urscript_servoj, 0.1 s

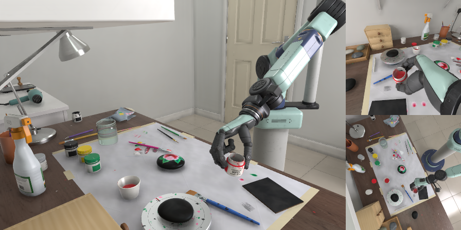R joints -105 56 -48 91 -25 -4 119, 284 666 86, -1 63 -77, 98 15 11, 39, tips 15 18 125, 24 73 125, 6 73 125, -10 43 56, -22 41 51. Camera 373 1235 408, 10 -94 -32, -99 -9 -4
servoj([-1.8338, 0.9825, -0.8382, 1.5954, -0.4327, -0.0752, 2.0792])
rq_move(151)
set_thumb([0.015, 0.018, 0.125])
set_index([0.024, 0.073, 0.125])
set_middle([0.006, 0.073, 0.125])
set_ring([-0.010, 0.043, 0.056])
set_little([-0.022, 0.041, 0.051])

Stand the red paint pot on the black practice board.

servoj([-1.9864, 1.0437, -0.9137, 1.6775, -0.3475, -0.1530, 2.2510])
rq_move(190)
set_thumb([0.016, 0.033, 0.122])
set_index([0.023, 0.065, 0.124])
set_middle([0.006, 0.067, 0.123])
set_little([-0.021, 0.041, 0.051])
